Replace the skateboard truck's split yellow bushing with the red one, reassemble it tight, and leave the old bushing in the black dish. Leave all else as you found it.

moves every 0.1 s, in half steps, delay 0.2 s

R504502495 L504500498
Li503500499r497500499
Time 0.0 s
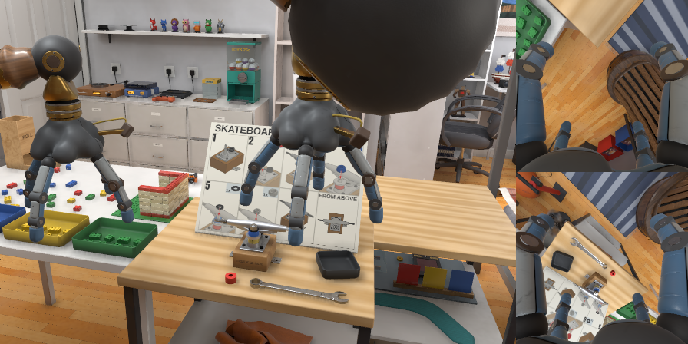C519 R523573420501600501404500528195t500390679i609500679m500609679r391500679e526503313 L413589448500600500596500473196t500610679i610500679m500390679r390500679e321527415

Li513500495r487500495
Li523500489r477500489
Li529500483r471500483
Li522500484r478500484
Li512500490r488500490
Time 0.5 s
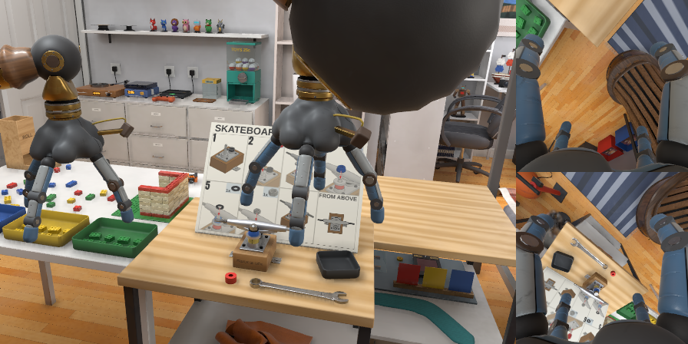C519 R523573420501600501404500528195t500390679i609500679m500609679r391500679e526503312 L413589448501600500596500473196t500610679i627500671m500390679r373500671e321527414

Li505500496r495500496
Li503500497r497500497
Li506500495m500501500r494500495
R507498504500502500500t500506500i494500500m500494500r506500500 L513496503500506500500t500494500m500506500
R518488510500504500500t500512500i489500500m500489500r511500500 L526490506500516500500t500488500m500512500
R530480515500508500500t500511500i489500500m500489500r511500500 L538484511502528501500t500489500m500511500
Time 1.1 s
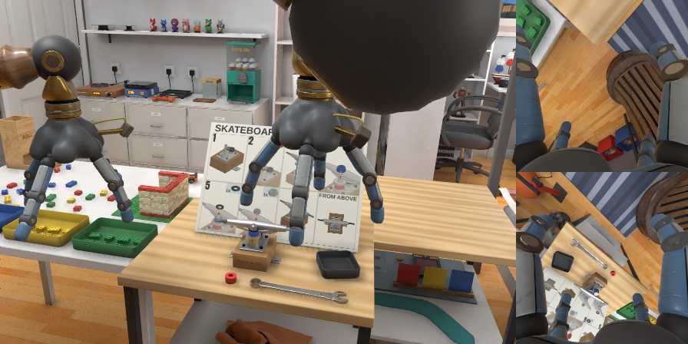C519 R523573420501600501404500528195t500390679i609500679m500609679r391500679e526503312 L413589448501600500596500473196t500610679i641500662m500391679r359500662e321527414

R537476518502510501500t500508500i489500500m500489500r511500500 L547478516502540501500t500491500m500511500e486470554
R543470523502516501500t500505500i489500500m500489500r511500500 L552474516500550500500t500494500m500511500e487462562
R549462529499520502500t500505500i489500500m500489500r511500500 L554472517500556500500t500495500m500511500e488458561
R557454532499526502500t500506500i489500500m500489500r511500500 L552474516500560500500t500495500m500511500e489458556
R565450534500532500500t500507500i489500500m500489500r511500500 L550474516498562499500t500493500m500511500e487460552
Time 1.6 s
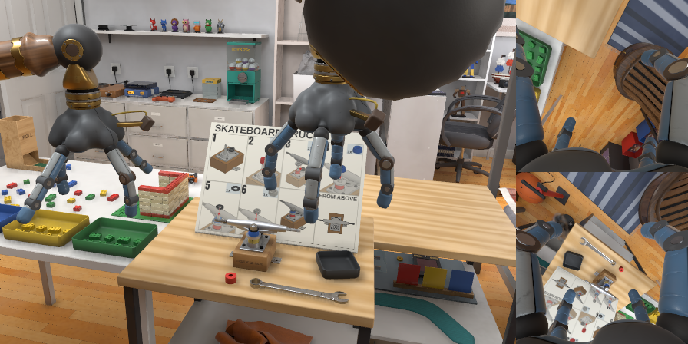C519 R531566424500600501407500537167t500405679i592500679m500592679r408500679e528501317 L423583451500600501583500445167t500594679i645500658m500408679r355500658e329520428

R571446537501536498500t500508500i489500500m500489500r511500500 L546476513498562499500t500492500m500511500e485460548
R571442540500538500500t500508500i489500500m500489500r511500500 L545478512498562499500t500492500m500511500e484460544
R568444540500536500500t500509500i489500500m500489500r511500500 L542478512500560500500t500492500m500512500e483460541
R567448536500534500500t500509500i489500500m500489500r511500500 L542480512500560500500t500492500m500512500e482462540
R559454532500530500500t500509500i488500500m500488500r512500500 L542480512498562499500t500492500m500512500e482462537
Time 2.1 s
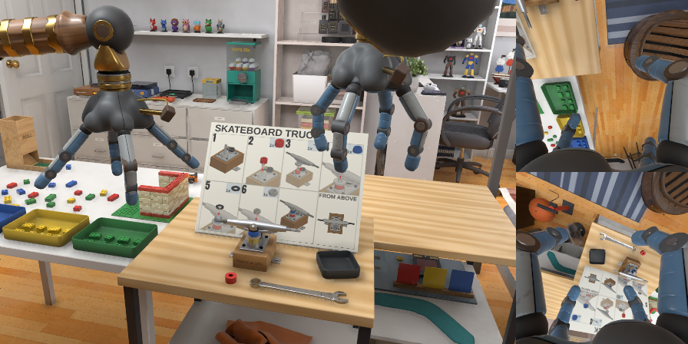C519 R548551434500600501423499564139t500416679i575500679m500575679r425500679e535495329 L436576455500600500538500407139t500583679i645500658m500425679r355500658e340506444

R555458528500526497500t500509500i488500500m500488500r512500500 L541480511498562499500t500492500m500512500e481464534
R546462526501520498500t500510500i488500500m500488500r512500500 L539480510500560500500t500492500m500512500e480464533
R542468522500514500500t500512500i487500500m500487500r513500500 L539482510500560500500t500489500m500513500e481464531
R534476519500510500500t500512500i487500500m500487500r513500500 L538480511500560500500t500488500m500513498e480464530
R530480515501508498500t500513500i487500500m500487500r513500500 L541480511500562500500t500488499m500513492e481466528
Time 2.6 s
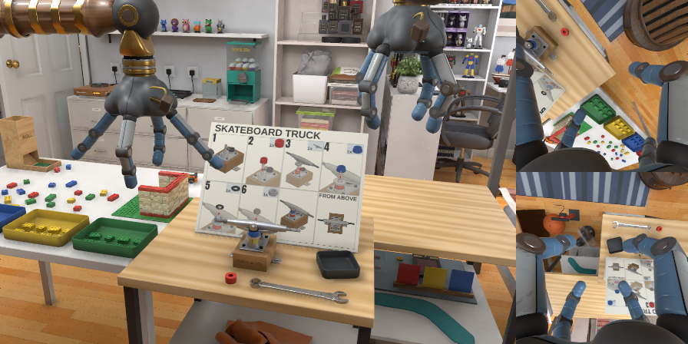C519 R563538443500600500443500582107t500431679i558500679m500558679r442500679e541486341 L447570458500600500479500402108t500570679i645500658m500443679r355500658e351494453

R523486509501506498500t500513499i487500499m500487499r513500499 L539482510500562500500t500487499m500512488e482466527
R519488508500504500500t500513499i492500499m500492499r508500499 L539482510500560500500t500488500m500511487e481466526
R513492506500502500500t500513500i494500500m500494500r506500500 L539482510500560500500t500489497m500511491e479468524
Rt500512500i496500500m500496500r504500500 L538482511500562500500t500489492m500511496e479470524
Rt500501500i498500500m500498500r502500500 L539482512500562500500t500489489m500510499e479470524
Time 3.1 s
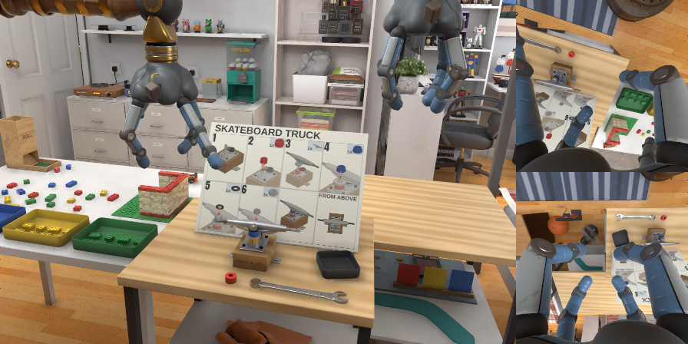C519 R570532447500600500449500586067t500452679i539500679m500539679r461500679e543481347 L457564461500600501428500430067t500551679i645500658m500464667r355500658e362482458

Rt500506497i487500495m500487495r513500495 L539482510500560500500t500488488m500506500e481470523
Rt500503500i499500500m500499500r501500500 L540482508500560500500t500488492m500504499e482472521
Rt500505499i495500498m500495498r505500498 L541480511500562500500e482472521
Rt500511496i486500494m500486494r514500494 L539480512500562500500t500495499e482472521
Rt500500501i503500502m500503502r497500502 L542480512500562500500t500496500e482474519
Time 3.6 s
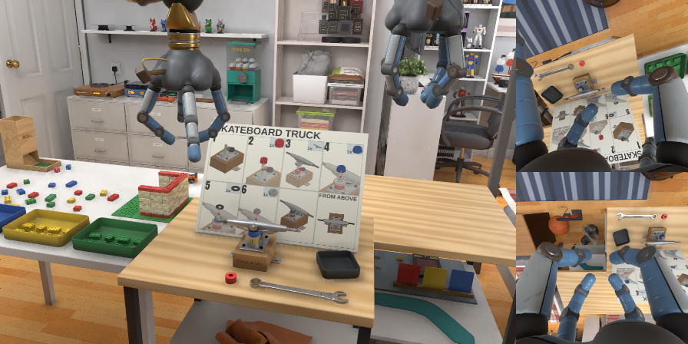C519 R571531447500600500449500586046t500464677i530500677m500530677r470500677e544481347 L467558464500600500402500483036t500531664i645500658m500476663r355500658e372472459

Rt500501500i500500501m500500501r500500501 L545480512500562500500t500496500e484472518
Rt500495503i511500504m500511504r489500504 L545480512500560500500t500502499m500502499
L546478513501560498500t500502498i498500501m500505497r502500501
L549478513501562498500t500498500i501500499m500500501r499500499
L551476514502562501500
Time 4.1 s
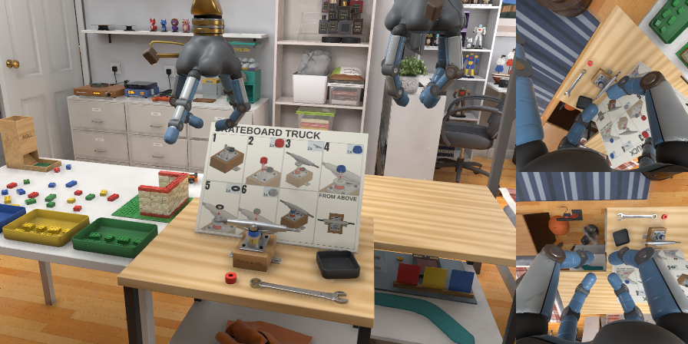C519 R571532447500600500449500586042t500467677i529500677m500529677r471500677e543481347 L478552467500600500409500541028t500525663i645500658m500477662r355500658e384464457

L555476515502562501500i503500497r497500497e499470510
L555476515501556498500i504500497m500499500r496500497e497472513
L554476517501550498500e494476513
L548482515501540498500i503500497r497500497
L544486514503530500500i501500499r499500499
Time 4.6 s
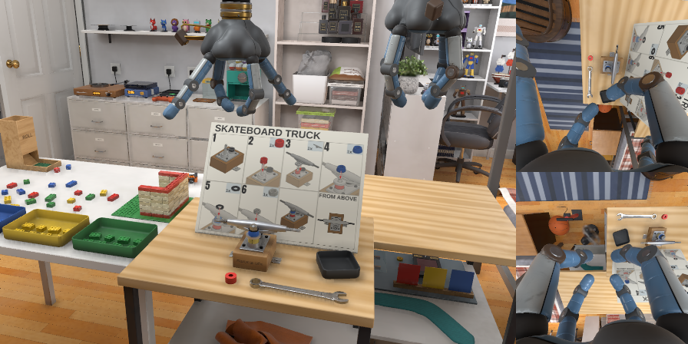C519 R571531447500600500449500586049t500465679i534500678m500535678r466500678e543481347 L491545471500600499447500585026t500523663i643500660m500478663r357500660e398456449

L536488513503522500500
L532492509501516498500
L523498507501508498500
L515502505
hold
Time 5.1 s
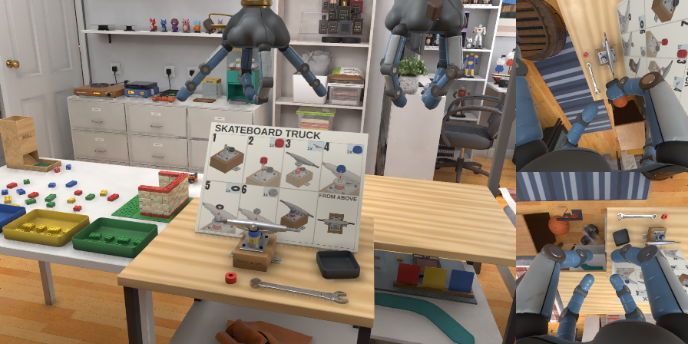C519 R571531447500600500449500586049t500465679i534500678m500535678r465500678e543481347 L500540474500600500472500596026t500523663i646500657m500478663r354500657e410452440

hold
hold
hold
R504504498
R507506498
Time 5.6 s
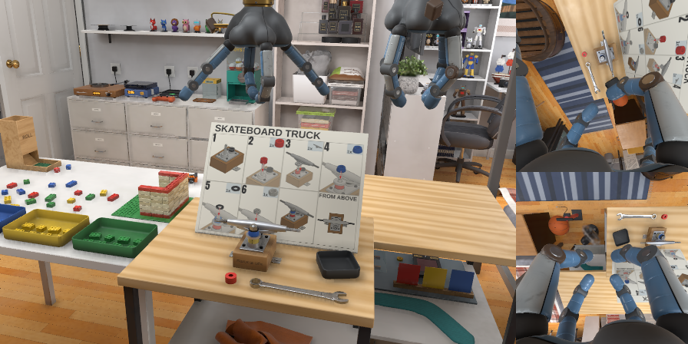C519 R571531447500600500449500586049t500465679i534500678m500535678r465500678e543481347 L501540474501600500473500596026t500523663i646500657m500478663r354500657e410452440

hold
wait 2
R503504500
R503510500e500504516 L509510502e444506557
R503520500e500514516 L509520502e444516557
R504528498e500524516 L510530503e442526556
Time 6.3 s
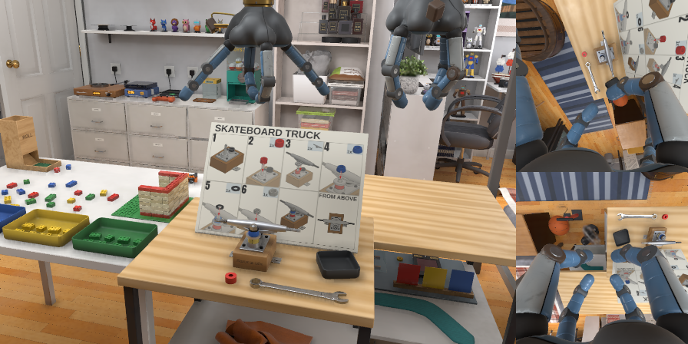C519 R571532447500600500449500586049t500465679i534500678m500535678r465500678e543481347 L501540474501600500473500596026t500523663i646500657m500478663r354500657e410452440

R503536500e499532517 L510538503e442534556
R503544500e497538516 L509546502e442542556
R503552500e497542516 L509552502e443546554
R503550500e497542516 L509550502e443544554
R503544500e498538514 L509546502e443542554
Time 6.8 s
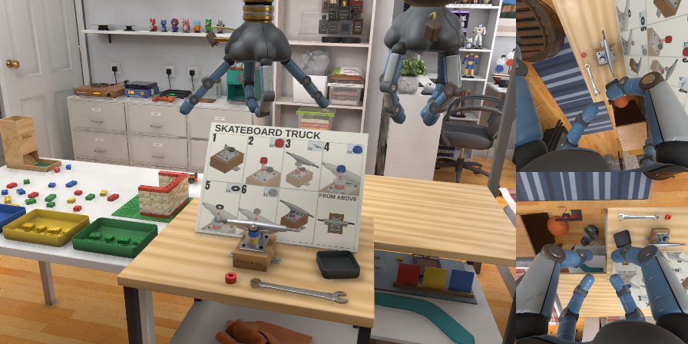C519 R571540447500600500449500586049t500465679i534500678m500535678r465500678e543488347 L501548474500600500473500596026t500523663i646500657m500478663r354500657e410460440

R503540500e500536516 L509542502e443540554
R503542500e500538516 L509544502e443540554
R503544500e500540516 L509546502e443542554
R503544500e498540514 L507546504e443544554
R503542500e498538514 L509542502e445540553
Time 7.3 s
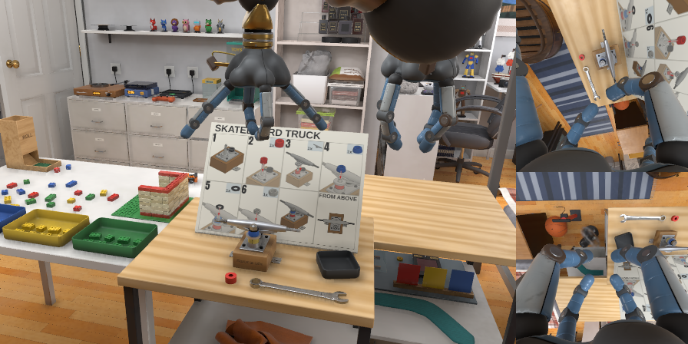C519 R571552447500600500449500586049t500465679i535500678m500535678r465500678e543500347 L501560474501600500473500596026t500523663i646500657m500478663r354500657e410471440

R503540500e500534516 L509540502e446538554
R503540500e501534514 L507540501e446538554
R501540498e501536514 L507542501e445540553
R501542498e498538514 L509544502e446540551
R504542498e498536514 L509544502e447540550
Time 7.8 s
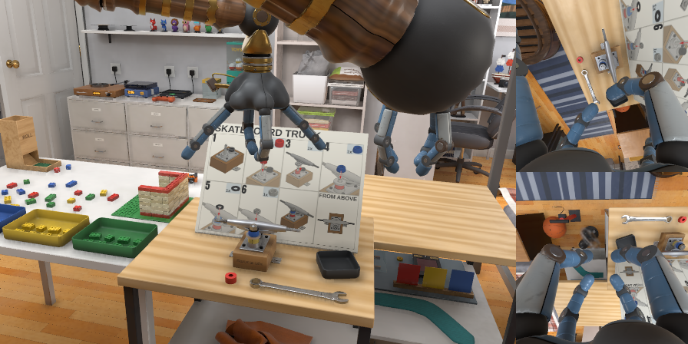C519 R571563447500600500449500586049t500465679i534500678m500535678r465500678e543511347 L500571474500600500473500596026t500523663i646500657m500478663r354500657e410482440

R503540500e500534516 L509540502e449538551
R503538500e501534514 L507538501e447538552
R503540500e501534514 L506542502e447538552
R503538500e501534514 L507540504e449538551
R503542500e500536516 L509542502e450540549
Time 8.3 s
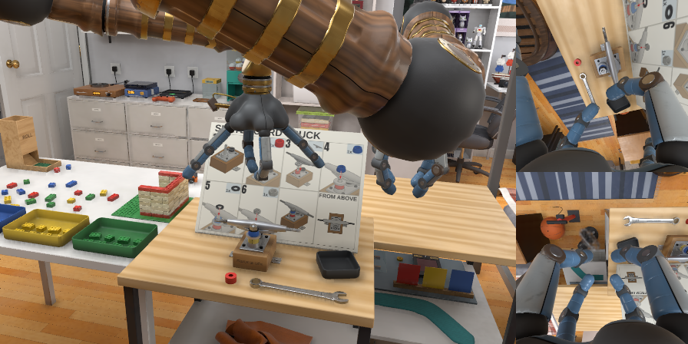C519 R571574447500600500449500586049t500465679i535500678m500535678r465500678e543522347 L501581474500600500473500596026t500523663i646500657m500478663r354500657e409493440

R503542500e501536514 L507542501e450540549
R503542500e500536513 L507544501e449540548
R503538500e500534513 L507540504e450538549
R501538498e501534514 L507540501e450538549
R501540498e501534514 L507540501e450538549
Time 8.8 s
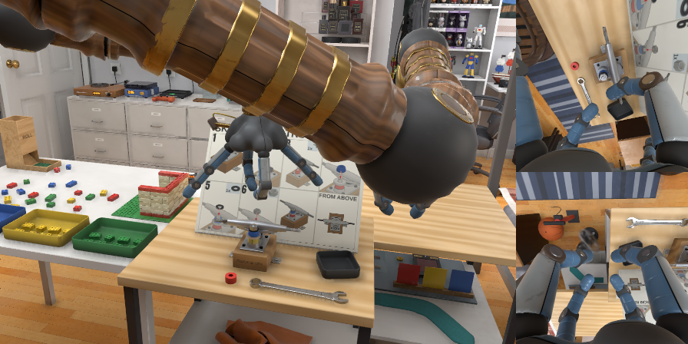C519 R571584447500600500449500586049t500465679i535500678m500535678r465500678e543532347 L500592474500600500473500596026t500523663i646500657m500478663r354500657e409504441

R503538500e501534514 L507538501e450536549
R503530500e503530515 L506530502e450532549
R503518500e504518514 L506520502e450522549
L509510502500502500500
R501504498
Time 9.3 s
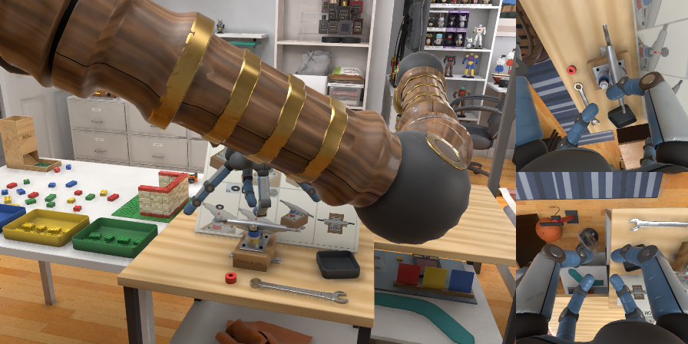C519 R571594447500600500449500586049t500465679i535500678m500535678r465500678e543542347 L500601474500600500473500596026t500523663i646500657m500478663r354500657e408513442

L507504501
hold
hold
L507516504
L506528505500498500500
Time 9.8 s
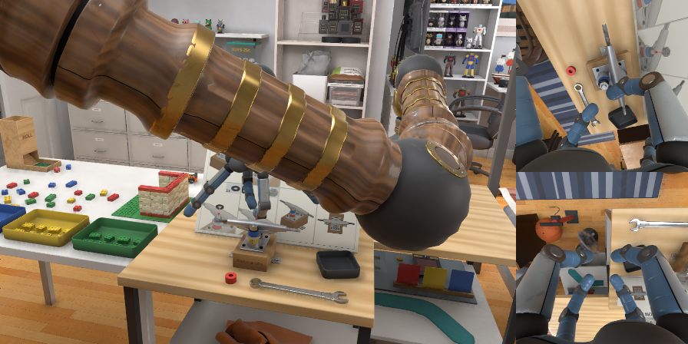C519 R571594447500600500449500586049t500465679i535500678m500535678r465500678e543543347 L500602474500600500474500597026t500523663i646500657m500478663r354500657e408514442

L506536505
L505538507
L506534505502498501500
L508528506
L509522505
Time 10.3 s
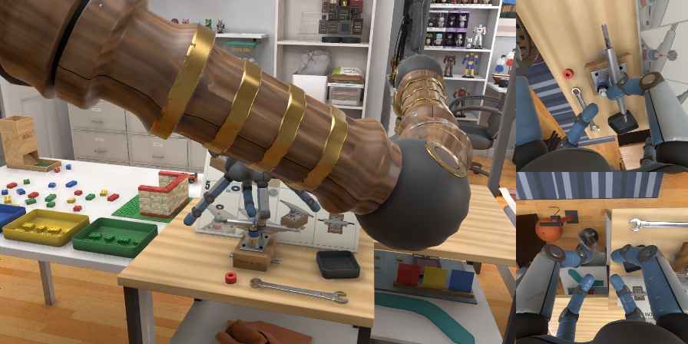C519 R571594447500600500449500586049t500465679i535500678m500535678r465500678e543543347 L500608475500600500473500596026t500523663i646500657m500478663r354500657e410518439

L509516505500500500500
L507510504
hold
L507508504
hold
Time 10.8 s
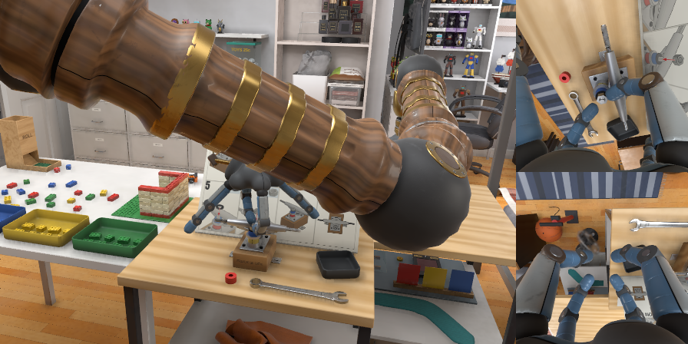C519 R571594447500600500449500586049t500465679i535500678m500535678r465500678e543543347 L500612475500600500472500596025t500522662i646500657m500478663r354500657e411519437

Lt500499501m500503500
Lt500497501m500505500
Lt500496501
Lt500496501m500505500
Lt500496501m500505500
Lt500501501m500505500
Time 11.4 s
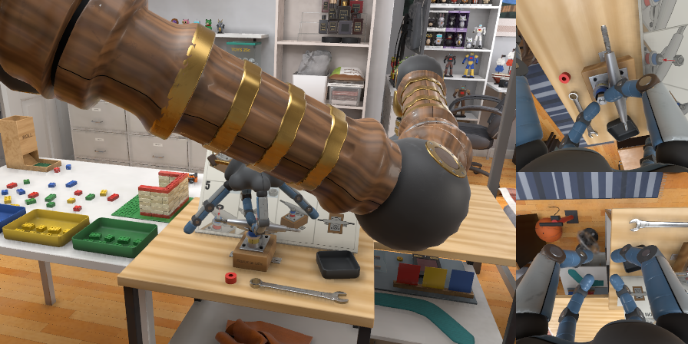C519 R571594447500600500449500586049t500465679i535500678m500535678r465500678e543543347 L500613475500600500472500596016t500518662i646500657m500482663r354500657e411520437

Lt500500499m500501499
Lt500497497i497500502m500505495r503500502
L509506505500496500500i495500504m500504496r505500504
L510506503500476500500t500496498i494500505r506500505
L509506502500454500500m500504498
L509506502500432500500i497500503m499504498r503500503
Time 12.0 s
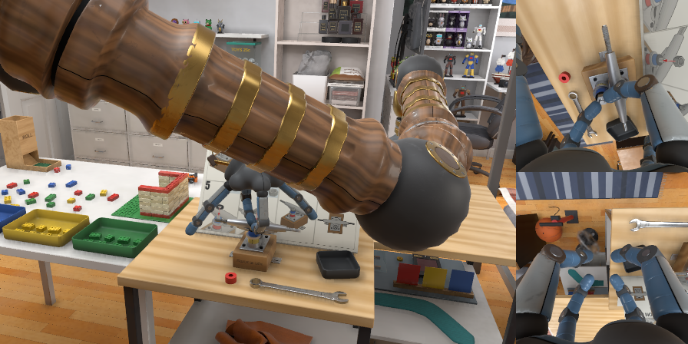C519 R571594447500600500449500586049t500465679i535500678m500535678r465500678e543543347 L500613475500600500469500595012t500516662i642500660m500485662r358500660e411520437

L509506502500416500500t500496498i497500502m498505497r503500502e454500550
L509506502500410500500t500495498i497500503m498506497r503500503
L507506501500408500500t500495497i496500502m498507496r504500503
L507508501499408502500t500494496i496500502m497508495
L509508502498416499500t500493496i501500499m496509494r499500499
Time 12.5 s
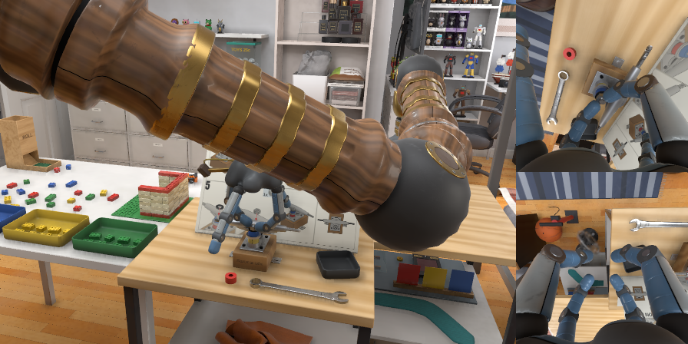C519 R571594447500600500449500586049t500465679i535500678m500535678r465500678e543543347 L500612475500600501414500551013t500517663i638500664m503484663r362500664e411520437

L509508505500448500500i505500496m496510493r495500496
L508506506500482500500t500493495
Lt500493495i504500497m495511493r496500497
hold
L509506505500500500500t500492494i503500498m495512492r498500498
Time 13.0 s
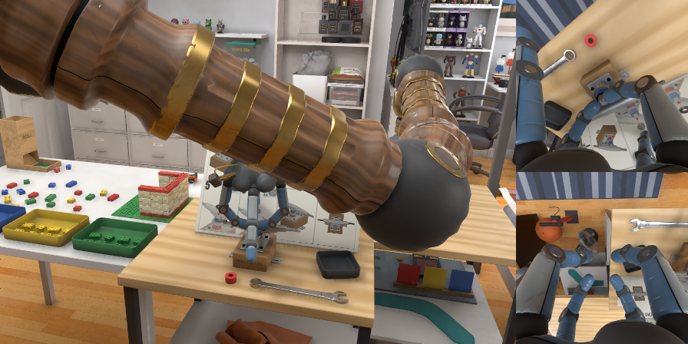C519 R571594447500600500449500586049t500465679i535500678m500535678r465500678e543543347 L500612475500600500400500503011t500515662i633500668m503485662r366500668e411521437

L509504505500494500500i500500499m495513491r501500500e454496550
L509502505500484500500i497500502m495512492r502500502e454500550
L509504505500452500500t500493495i495500503m495509494r501500501e452522544
L509504505500418500500t500495496i492500505m496507496e450540537
L509506505500404500500i492500505m496506496r501500501e450538534
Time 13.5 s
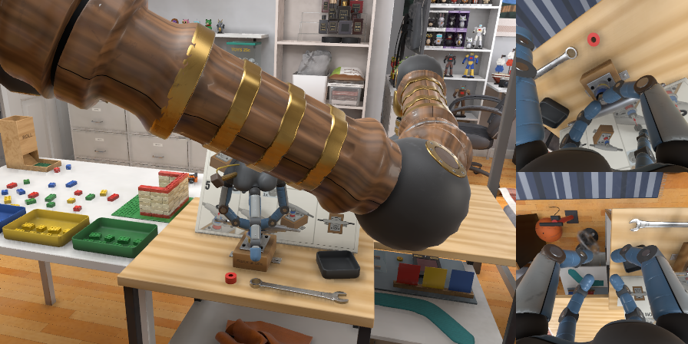C519 R571594447500600500449500586049t500465679i535500678m500535678r465500678e543543347 L500612475500600500400500492011t500515662i633500668m501485662r369500670e411520437

L508506506502404501500t501496497i492500504m496505497r502500501e452524538
L506506505502404501500t500497498i494500503
L506506505500404500500m496505497r499500499
L506506505500404500500i497500501r495500497
L505506504500404500500i499500500m497505498r493500495
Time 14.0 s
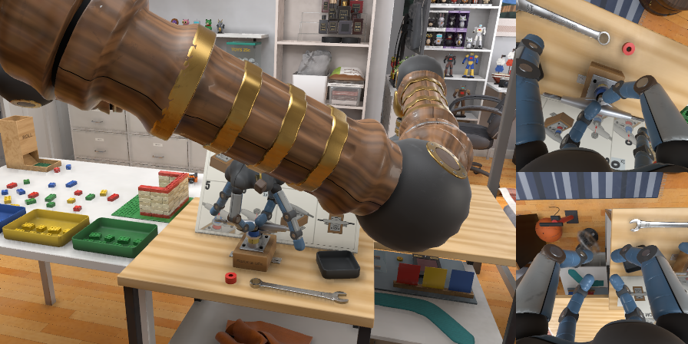C519 R571594447500600500449500586049t500465679i535500678m500535678r465500678e543543347 L500612475500600500444500417011t500515662i622500674m500484663r374500673e411525435

L505506504500406500500t500498499i502500499m498504498r493500495
L506506502500406500500r494500496e454522542
L507506501500406500500i503500498
L507508501500406500500i502500499
L507508501500406500500i502500499r497500498
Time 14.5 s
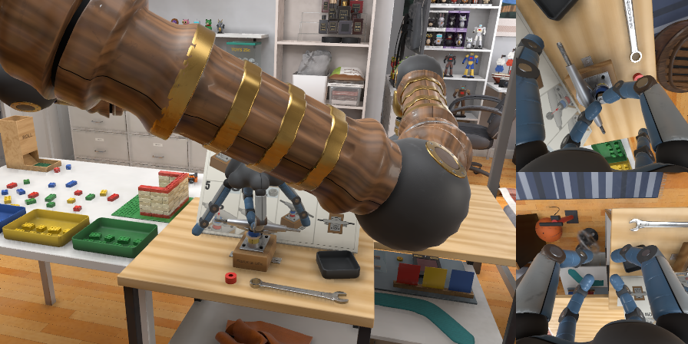C519 R571594447500600500449500586049t500465679i535500678m500535678r465500678e543543347 L500612475500600500531500405011t500515662i623500674m499485663r370500671e410526435

L509506502500406500500i502500499
L509506502500424500500
L509506502500462500500e452522541
L507508501500490500500
hold
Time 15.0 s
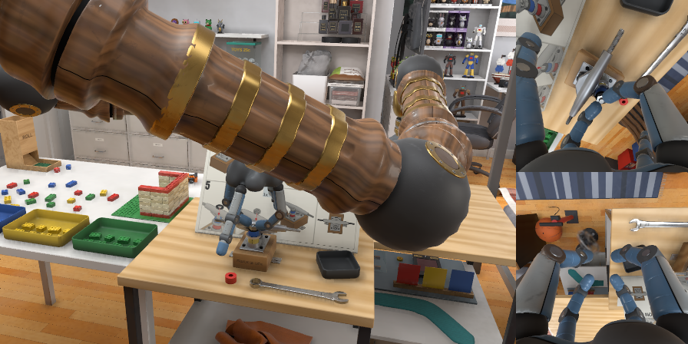C519 R571594447500600500449500586049t500465679i535500678m500535678r465500678e543543347 L500612475500600500589500455011t500515662i625500672m499485663r366500668e410528434

hold
Lt500499499m500502499
L509506502499500502500t500499500m500501500
Lt500501500m500499500
L510506501502506501500t500502500m500498500
L509506502502540501500t500503500m500497500e450514547
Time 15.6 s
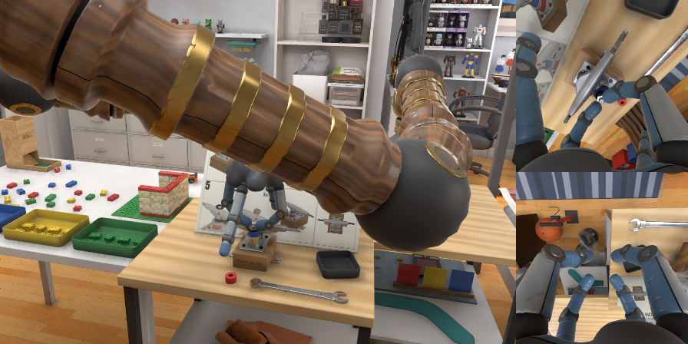C519 R571594447500600500449500586049t500465679i535500678m500535678r465500678e543543347 L500612475500600500590500457011t500515662i625500672m499485662r366500668e411527434

L509506502500576500500t500503500m500496500e453510549
L509506502499592502500t500503500i503500499r499500499
L509504502499594502500i511500493r494500495
L509504502500594500500i515500490m501499501r491500492
L507504504500594500500i514500490r490500492
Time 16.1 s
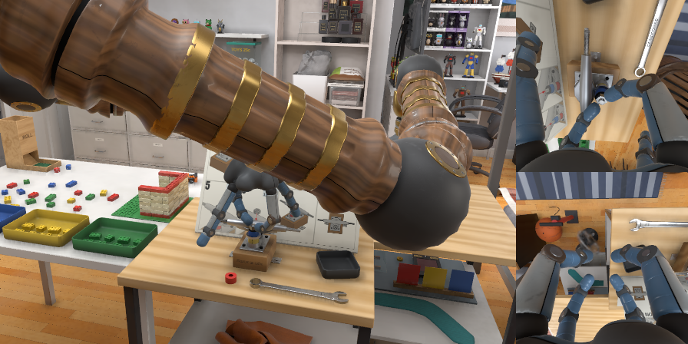C519 R571594447500600500449500586049t500465679i535500678m500535678r465500678e543543347 L500612475500600500553500415019t500519662i628500671m499481662r367500668e411526434

L507504504499594502500i510500492r491500493e453506546
L509504502499594502500r491500493e453504546
L509506502500596500500i502500498e451510548
L509504502500596500500i504500496e450510549
L507504504499594502500m500499500
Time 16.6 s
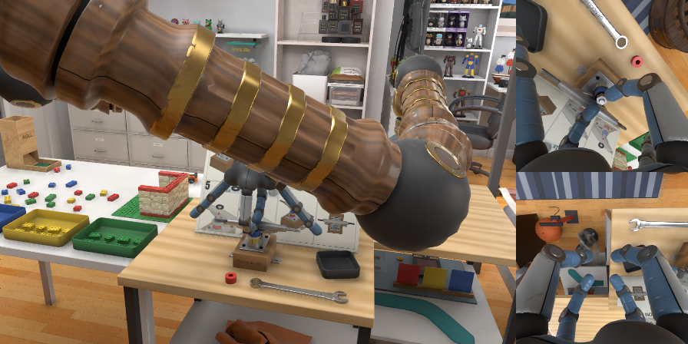C519 R571594447500600500449500586049t500465679i535500678m500535678r465500678e543543347 L500612475500600500465500406020t500520662i642500661m500480663r356500659e411525435

L507504504500594503500
L509504502502594501500i503500497
L509506502500594500500
L507506504499594502500e450504547
L509504502499594502500i503500497e453502546
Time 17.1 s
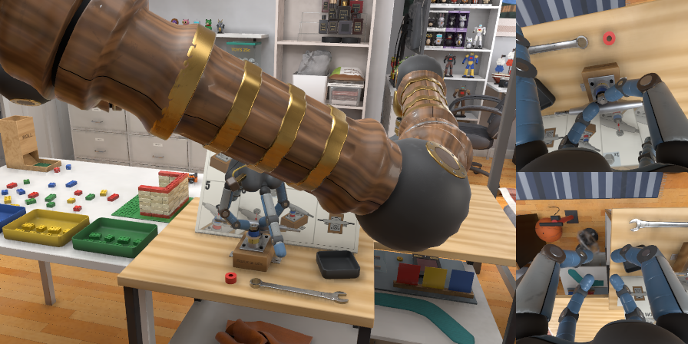C519 R571594447500600500449500586049t500465679i535500678m500535678r465500678e543543347 L500612475500600501404500471021t500520662i642500661m500479663r355500659e410524436

L509504502500594500500e452504551
L509504502500594500500i503500497
L507504504502594501500i503500497
L509504502502596501500i503500497
L510504503500596500500i506500495
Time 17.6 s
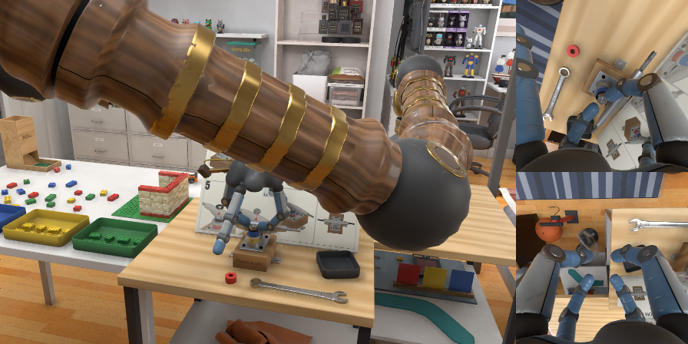C519 R571594447500600500449500586049t500465679i535500678m500535678r465500678e543543347 L500612475500600500418500558021t500520662i640500663m500479663r355500659e410523436

L510504503500594500500e454500550
L507504504502594501500i505500496
L506504502502594501500i503500497
L507506501499594502500
L509504502499594502500
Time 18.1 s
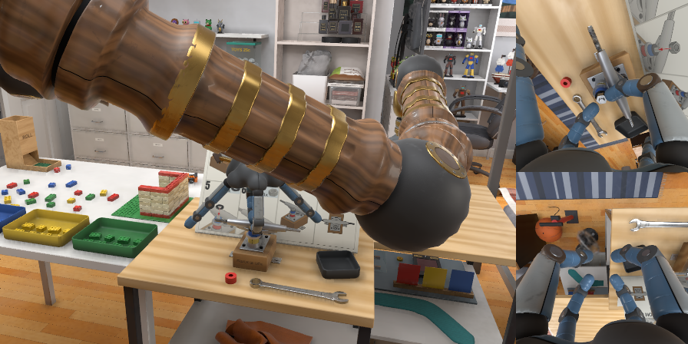C519 R571594447500600500449500586049t500465679i535500678m500535678r465500678e543543347 L500612475500600501497499600021t500520662i645500659m500479663r355500659e411522437

L509504502500594500500e453500552
L509504505500594500500e447498552
L507504504500580500500e453502552
L509504502500542500500
hold
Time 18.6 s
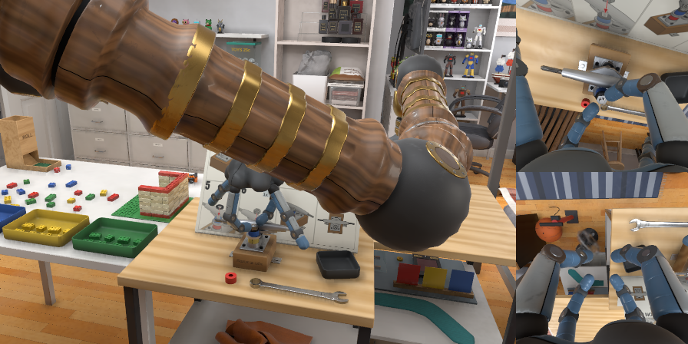C519 R571594447500600500449500586049t500465679i535500678m500535678r465500678e543543347 L500612475500600500576500565021t500520662i646500657m500479663r355500659e411521437

hold
hold
hold
L510504503
L512506502
hold
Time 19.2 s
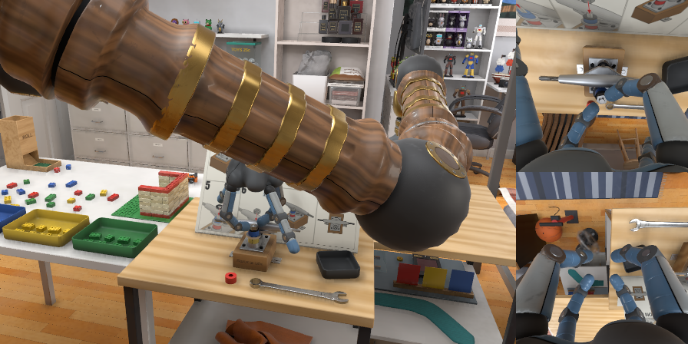C519 R571594447500600500449500586049t500465679i535500678m500535678r465500678e543543347 L500612475500600500583500556021t500520662i646500657m500479663r355500659e411521437

hold
hold
L507502504t500496500m500504500
L506500505m500505500
Lt500496501m500505500
